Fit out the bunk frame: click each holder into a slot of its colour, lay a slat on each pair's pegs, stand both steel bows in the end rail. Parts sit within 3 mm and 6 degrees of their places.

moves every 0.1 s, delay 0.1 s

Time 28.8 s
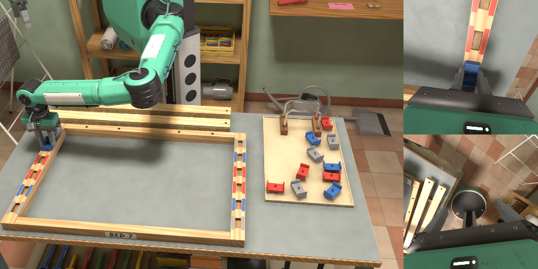C541 R328677617500600500440500580110e298636704 L362745519500600499400500508029e453674506

hold
L500497501501500500513
hold
hold
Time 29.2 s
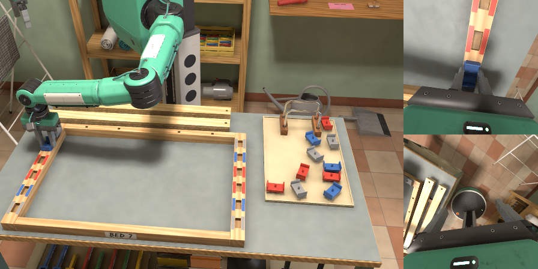C541 R328676617500600500440500580110e298635704 L362745519500600499400500508039e453674506

L501499501
L501497501
L502487500
L505476500
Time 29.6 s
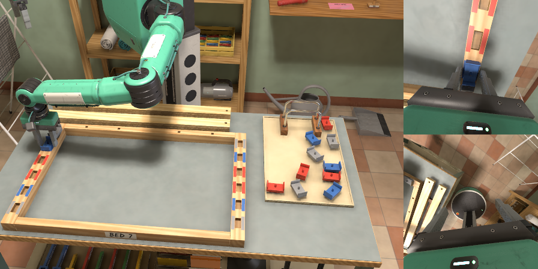C541 R328676617500600500440500580110e298635704 L362744519500600500400500508042e453674506

L521474498
L539479496
L552488493
Re500501498 L557496492500501500500e554496501
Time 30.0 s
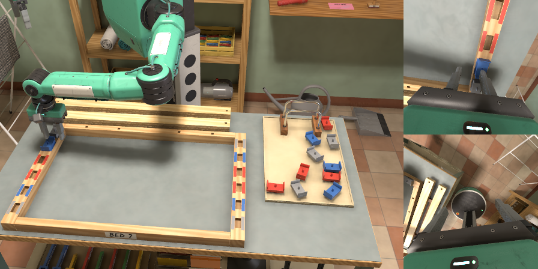C541 R328676617500600500440500580110e298635704 L376734517500600499400500508042e468671505

L557500492
L556499493500501500526
L557499493
L558499492
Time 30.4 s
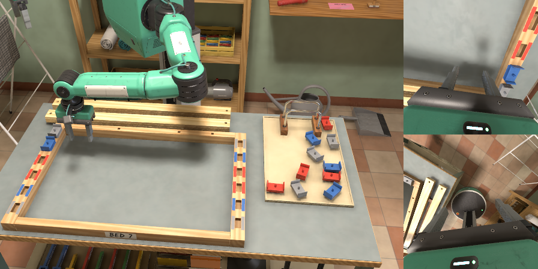C541 R328676617500600500440500580110e298635704 L397734514499600499400499510065e486670506

L557499492
L556499493500501499500
L556499493
L556499492
